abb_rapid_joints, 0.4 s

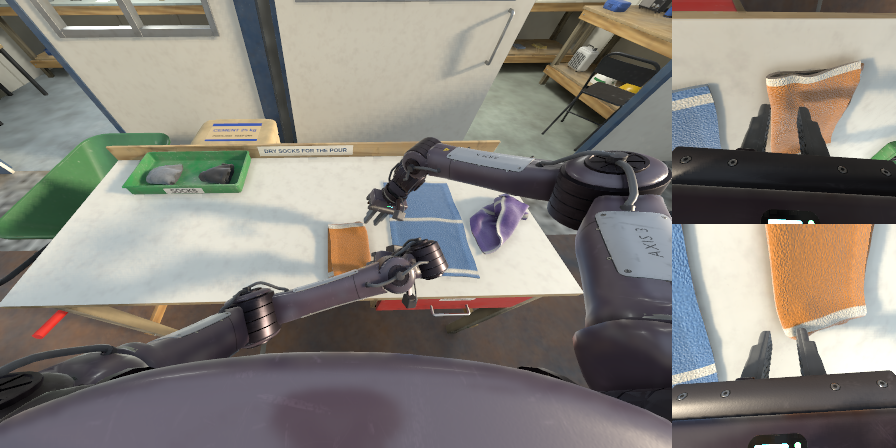R joints 87 31 -111 72 -53 19 135, 570 -120 884, 0 36 -93, -2 93 36, 26. L joints 32 -9 -74 80 7 -111 61, 405 -117 883, 33 34 -88, -3 94 35, 28. Torso joints 783. Base. Head 0 54. Camera 129 -2 1484, 58 0 -82, 0 -100 0
T_ROB_R: MoveAbsJ [86.6,30.6,-110.9,72.3,-52.6,18.9,134.6], vmax, fine, tool0;
T_ROB_R: g_MoveTo 25.9;
T_ROB_L: MoveAbsJ [31.7,-9.4,-74.0,79.7,6.7,-111.0,60.6], vmax, fine, tool0;
T_ROB_L: g_MoveTo 28.1;
Set_torso [783.4];
Set_base [0.0,0.0,0.0];
Set_head [-0.1,54.3];

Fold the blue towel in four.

T_ROB_R: MoveAbsJ [86.8,30.5,-111.8,72.3,-51.7,19.2,134.9], vmax, fine, tool0;
T_ROB_L: MoveAbsJ [31.6,-9.3,-74.3,79.4,7.0,-110.7,60.5], vmax, fine, tool0;
Set_torso [813.3];
